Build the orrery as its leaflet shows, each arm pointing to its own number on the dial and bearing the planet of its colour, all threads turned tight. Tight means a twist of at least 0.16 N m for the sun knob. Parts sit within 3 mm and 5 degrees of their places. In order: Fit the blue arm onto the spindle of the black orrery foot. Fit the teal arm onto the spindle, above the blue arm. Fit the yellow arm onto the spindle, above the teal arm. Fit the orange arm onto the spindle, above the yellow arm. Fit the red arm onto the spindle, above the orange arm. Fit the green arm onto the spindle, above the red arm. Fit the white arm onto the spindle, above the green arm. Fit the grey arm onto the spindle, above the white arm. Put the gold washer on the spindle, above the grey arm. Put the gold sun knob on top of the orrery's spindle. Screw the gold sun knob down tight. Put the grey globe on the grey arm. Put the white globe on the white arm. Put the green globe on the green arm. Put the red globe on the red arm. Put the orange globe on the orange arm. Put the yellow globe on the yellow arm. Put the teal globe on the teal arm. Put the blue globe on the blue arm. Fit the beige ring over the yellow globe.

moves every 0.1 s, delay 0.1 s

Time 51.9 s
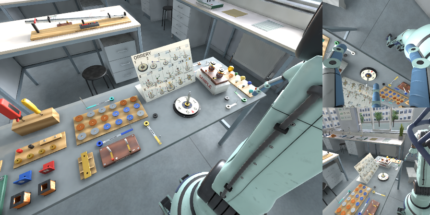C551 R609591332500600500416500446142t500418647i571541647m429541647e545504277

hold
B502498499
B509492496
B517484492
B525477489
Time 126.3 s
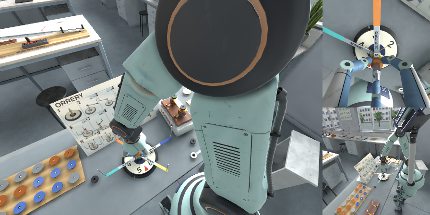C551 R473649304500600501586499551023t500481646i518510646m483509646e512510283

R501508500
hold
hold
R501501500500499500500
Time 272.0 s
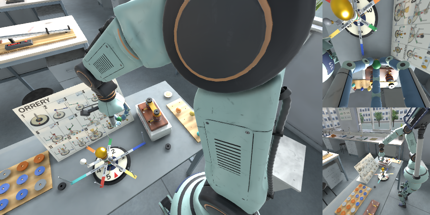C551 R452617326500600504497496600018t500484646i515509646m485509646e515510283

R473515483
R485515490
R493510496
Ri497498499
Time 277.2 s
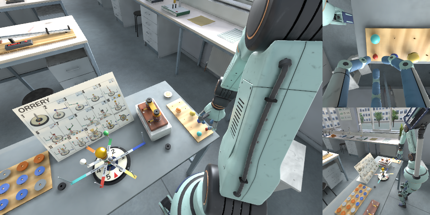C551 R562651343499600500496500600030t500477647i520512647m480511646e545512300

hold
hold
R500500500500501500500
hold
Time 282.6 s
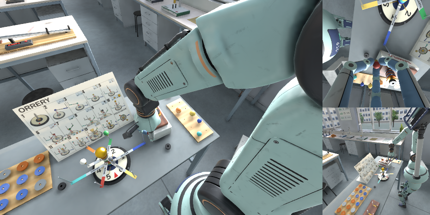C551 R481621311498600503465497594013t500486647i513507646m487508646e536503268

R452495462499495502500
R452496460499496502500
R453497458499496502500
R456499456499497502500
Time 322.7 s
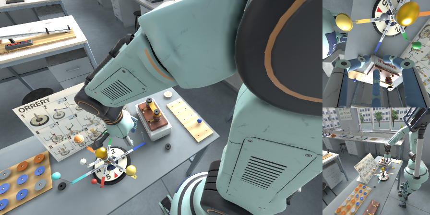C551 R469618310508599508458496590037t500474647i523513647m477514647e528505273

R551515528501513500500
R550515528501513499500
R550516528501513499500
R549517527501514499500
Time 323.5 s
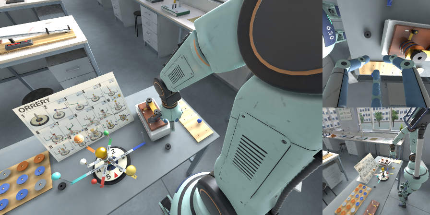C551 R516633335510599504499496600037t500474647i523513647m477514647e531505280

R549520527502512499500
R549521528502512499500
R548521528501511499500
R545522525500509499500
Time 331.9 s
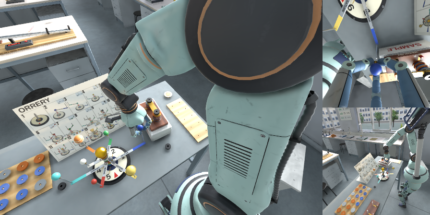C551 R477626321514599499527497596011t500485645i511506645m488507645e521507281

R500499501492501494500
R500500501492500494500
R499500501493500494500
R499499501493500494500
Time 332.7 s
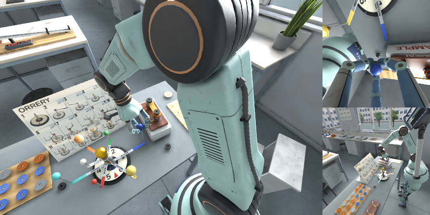C551 R477626321532591474528517594011t500485645i511506645m488507645e509515292

R499499501492500494500
R499500501492500494500
R499500501493500494500
R500500501493500494500
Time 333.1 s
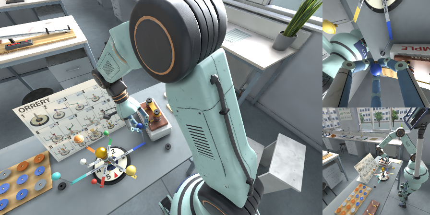C551 R477625321539585465530524592011t500485645i511506645m488507645e505518297

R500500500493500494500
R500500501494500495500
R500499501495500496500
hold
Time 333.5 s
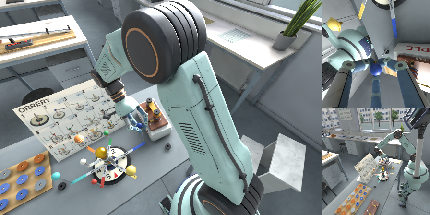C551 R477625322546578457532531590011t500485645i510506645m488507645e501523301

R500500500499500499500m501500500
hold
hold
R500501499505501504500
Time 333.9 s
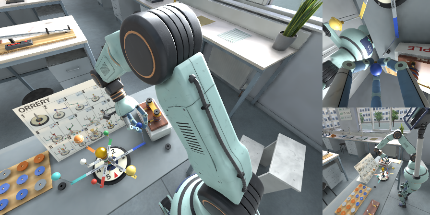C551 R477625322547576456532532589010t500485645i510506645m489507645e499524302

R501502499512502508500
R503502498520503512500t500502502i499500502m501499502
R503503497525503515500
R502503497526504517500t500503501i498499501
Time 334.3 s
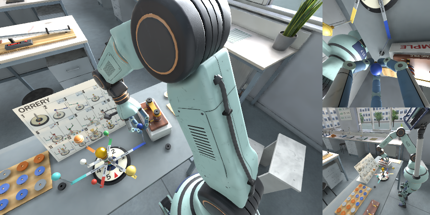C551 R477626321532592477533512594009t500486647i510506646m489506646e509514292

R502503497525504517500t500505500i496497500m504498500
R502502498519503513500t500506500i498498500m504498500
R501501499512502509500t500502499i498499499m502499499
R500501500507501505500t500503497i495497496m504497496
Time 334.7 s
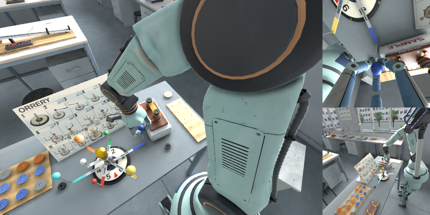C551 R478628322513599504537492592007t500489648i510506648m490506648e521507280

Ri494496496m504497496
Ri495497497
Ri496497498m504498499
hold
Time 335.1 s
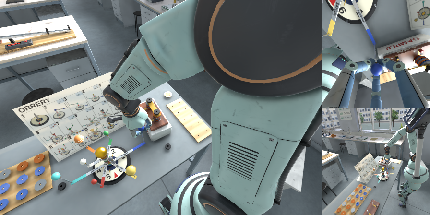C551 R478628321511599506537490592006t500489646i509505646m490505646e522507279

R500501500500500502500
R500501500500500504500
R500501499500500505500
R500502499500500505500
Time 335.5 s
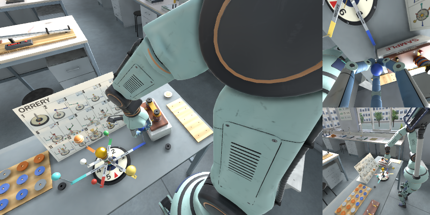C551 R477628321506600506538492592006t500488646i509505646m491505647e524506278

R500502500500500504500
R500502499500500504500
hold
hold
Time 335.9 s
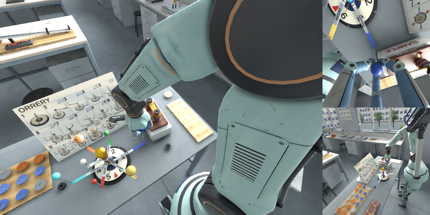C551 R477629321501600507538493592006t500488646i509505646m491505647e525506277

hold
R499502500
R499504500
R499504500
R500504500
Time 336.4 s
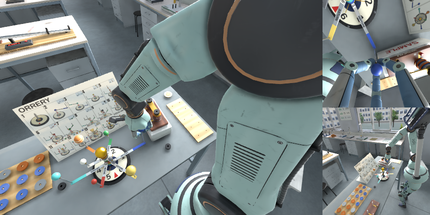C551 R477630321501600507538493592006t500488646i509505646m491505647e525506278

R500503500
R500503500
R500503500
R500502500
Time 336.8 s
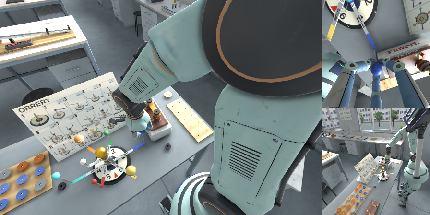C551 R477631321501600507538493592006t500488646i509505646m491505647e524506279

R500501500
Rt500503499m504497497
R500501500
hold
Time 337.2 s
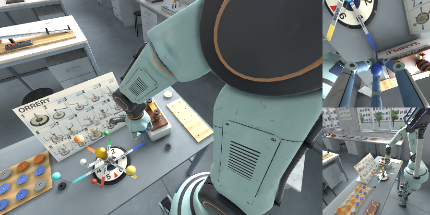C551 R477632321501600507538493592005t500489646i509505646m491505646e523506279

hold
R500502500
R500503500
R500503500
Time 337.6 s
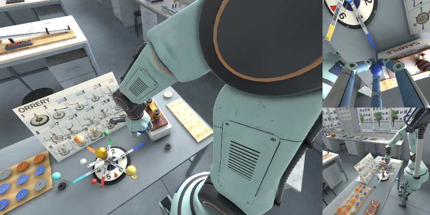C551 R477632321501600507538493592005t500489646i509505646m491505646e523507279

R500502500
hold
R500501499
hold
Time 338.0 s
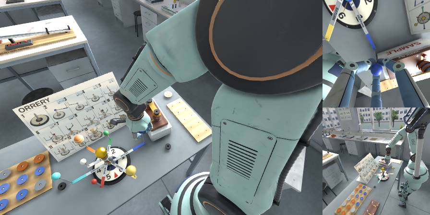C551 R477633321501600507538493592005t500489646i509505646m491505646e523507279

R500500500
Rt500502500i497498499m503498499
Rt500501500i499499500m501499500
Rt500499500i501501500m499501500
Rt500497499i503502499m497502499
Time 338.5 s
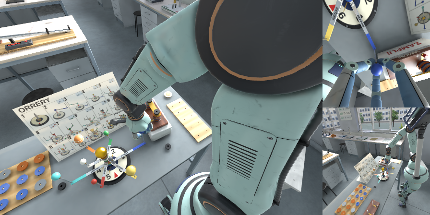C551 R477633321501600507538493592006t500488647i509506647m490505646e523507279

Rt500495499i504503499m496503499
Rt500486500i513507500m487507500
Rm489506501
hold
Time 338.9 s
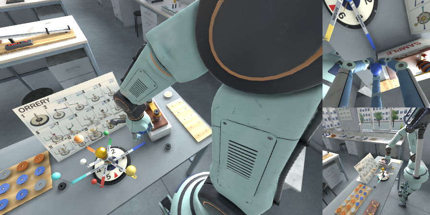C551 R477633321501600507538493592024t500479646i516510646m483510646e523507279

hold
hold
R500498500
R500488500
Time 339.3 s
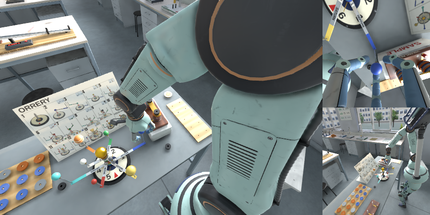C551 R477633321501600507538493592036t500473647i523513647m478513646e523507279

R500477501t500494500i505503500m495503500
R502467504499501500500t500490500i509505500m491506500
R504463511
R510469527499503500500
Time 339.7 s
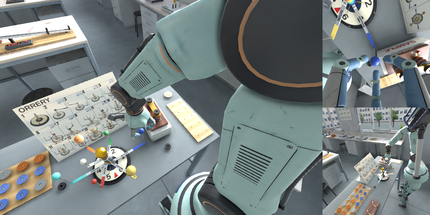C551 R478622323501600506539494592050t500466647i528516647m472516647e530504274

R516480543499505500500t500498500
R519493553499504500500
R520502556499503500500m499500500
R521508557499503499500
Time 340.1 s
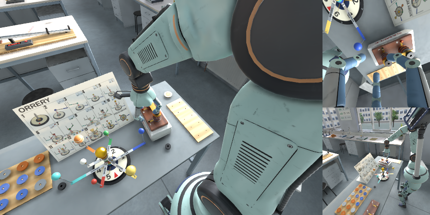C551 R484614342500600504544496590057t500463647i532518647m469519647e527506281

R521512557500502499500
R520515556
R520518555500500500500
R520521555500499500500
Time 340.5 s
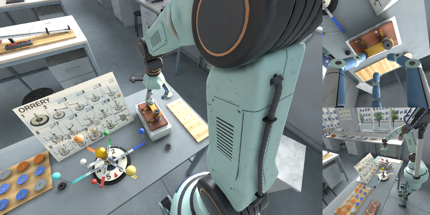C551 R494620366500600502546498589057t500463647i532518647m468518647e523513299

R520523554500498500500
R520526554500498500500
R519529553500497500500
R517532550500497499500
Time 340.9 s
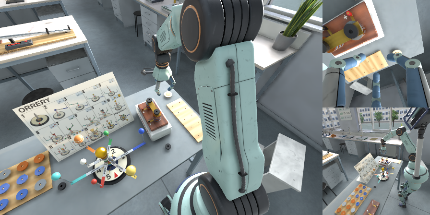C551 R501628387500600501544500590057t500463647i532518647m468518647e523522314

R517536548500497499500
R515539541500497500500
R511540533501497500500
R507534520501498500500
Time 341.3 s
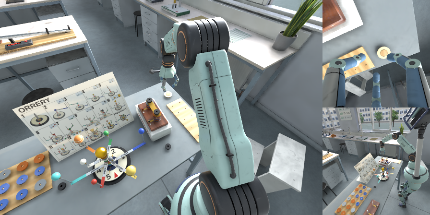C551 R509645409500600499539501592057t500463647i532518647m468518647e524544335

R503525509
R500514503
hold
hold
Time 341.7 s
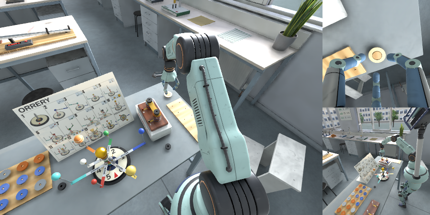C551 R511654413500600499538501592057t500463647i532518647m468518647e524549338

R500501500
hold
hold
R500507500
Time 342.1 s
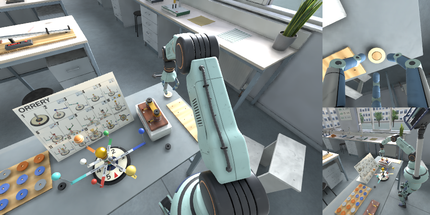C551 R511654413500600499538500592057t500463647i532518647m468518647e524549338

R501515501
R501519501
R500519501
R500516500
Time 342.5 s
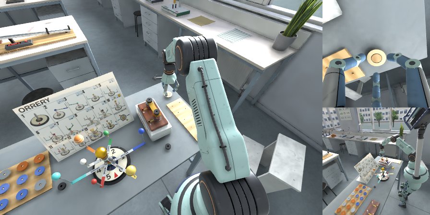C551 R511660413500600499538501592057t500463647i532518647m468518647e524552340

R500511501501499500500
R500505500
hold
hold
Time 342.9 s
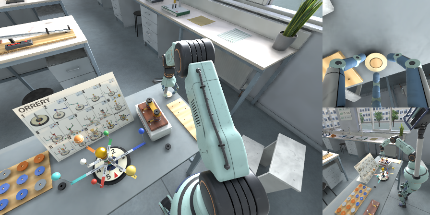C551 R511665413500600500538500593057t500463647i532518647m468518647e524554341

Rt500505500i496497500m504498500
hold
Rt500505500i496497500m504498500
Ri498499500m504497500
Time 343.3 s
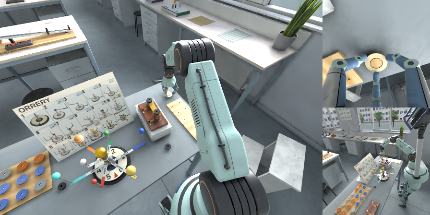C551 R511665413500600500538500593050t500467647i529516647m471517647e524554341

Rt500503499i496498499m504498499
Rt500506498i492496497m507496497
hold
Rt500506498i492495497m507496498
R500501500i494497499
R500498500t500504499i494497499m506497499
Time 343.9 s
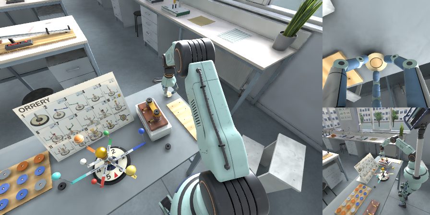C551 R511664413500600500538500593042t500472645i525514645m474515645e524554341

R500493500i493497498m507496498
R500486500t500504499i492496497m508496497
R500481500t500505499i491496497
R500481500
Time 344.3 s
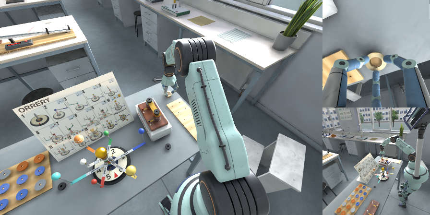C551 R511661413500600500538500593040t500473645i524513646m475514646e524552340

R500485500
R500492500
hold
hold
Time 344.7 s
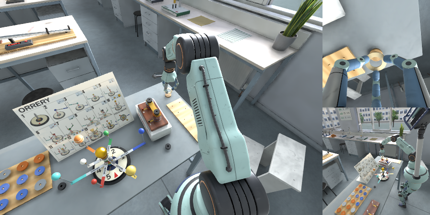C551 R511655413500600500538500593040t500473646i524513646m475514646e524549338

R499490497
R498479493500501500500
R493469483500502500500
R489464473499503500500
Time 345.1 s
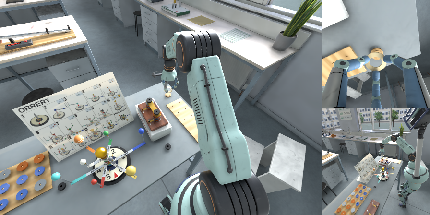C551 R510650412500600500538500592040t500473646i524513646m475514646e524545336

R486463464499503500500
R484466459500503500500
R481468455500504500500
R481471454499504500500
